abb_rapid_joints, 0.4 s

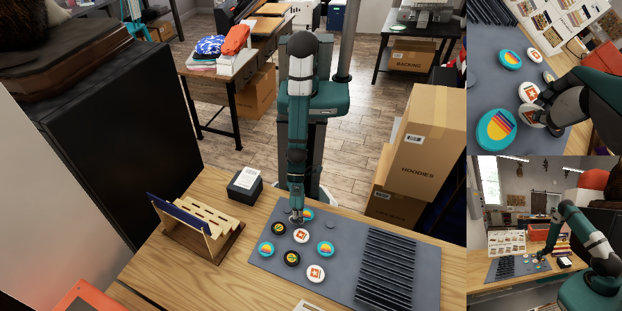R joints -1 45 121 -27 0, 577 23 943, 7 0 -100, 100 2 7, 2, tips 15 40 124, 24 57 125, 7 56 125. Torso joints 782. Base. Camera 1194 41 1845, -69 -26 -68, -23 96 -13
MoveAbsJ [-0.9,45.2,120.6,-26.7,-0.2], vmax, fine, tool0;
g_MoveTo 2.0;
Set_thumb [15.1,39.6,124.2];
Set_index [24.0,57.1,125.3];
Set_middle [6.8,56.3,125.1];
Set_torso [781.6];
Set_base [0.0,0.0,0.0];

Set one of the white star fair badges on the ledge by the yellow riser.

MoveAbsJ [0.5,42.9,121.1,-25.1,-0.8], vmax, fine, tool0;
g_MoveTo 0.5;
Set_thumb [15.9,49.4,121.3];
Set_index [23.0,52.4,124.1];
Set_middle [6.3,51.2,123.5];
Set_base [0.1,0.0,0.0];
